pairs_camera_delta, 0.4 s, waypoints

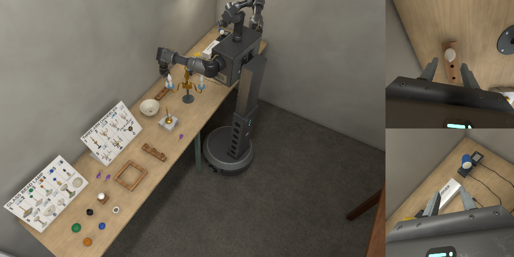R 269 -965 2472, -20 -2 98, 94 -29 19, 46. L -241 -446 2355, 3 59 81, 57 65 -50, 55. Base. Camera 1752, -4 -59 -80

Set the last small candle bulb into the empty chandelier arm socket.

R: position x=+0 y=+0 z=-1 | L: position x=+5 y=+52 z=+69 rotation rx=-0.1 ry=+0.1 rz=-0.1 | base forward=+0 left=+0 turn_left=+0.0
